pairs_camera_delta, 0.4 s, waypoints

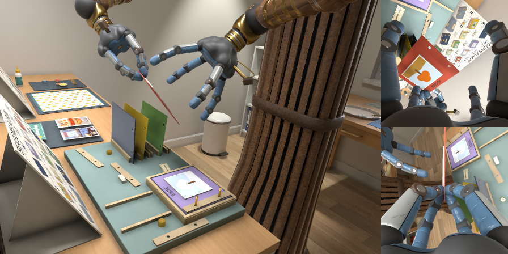R -157 -167 933, 61 79 -7, -55 49 67, 2, tips 0 -11 177, 11 0 178, 1 10 178, -10 -1 178. L -23 -103 816, -74 67 4, 32 39 -86, 195, tips 0 110 179, 110 0 179, 0 -110 179, -110 0 179. Base. Camera 531, 10 -92 -38

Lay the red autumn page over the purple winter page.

R: position x=-6 y=+11 z=-18 rotation rx=+2.4 ry=+4.1 rz=-3.8 grip=-2 thumb thumb_x=+0 thumb_y=+21 thumb_z=-15 index index_x=-32 index_y=+0 index_z=-24 middle middle_x=-2 middle_y=-32 middle_z=-23 ring ring_x=+32 ring_y=+2 ring_z=-24 | L: position x=-34 y=-14 z=+60 rotation rx=-0.4 ry=+0.5 rz=+0.8 thumb thumb_x=+0 thumb_y=+0 thumb_z=+0 index index_x=+0 index_y=+0 index_z=+0 middle middle_x=+0 middle_y=+0 middle_z=+0 ring ring_x=+0 ring_y=+0 ring_z=+0 | base forward=+0 left=+0 turn_left=+0.0
